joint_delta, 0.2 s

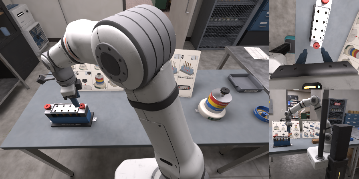R joints -49 21 100 0 59 127, 399 390 199, 0 0 -100, 98 20 0, 47. Torso joints 553. Base. Camera 3 145 684, 68 -4 -73, -6 -100 0

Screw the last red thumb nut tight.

R479465503500533521500 B500500500
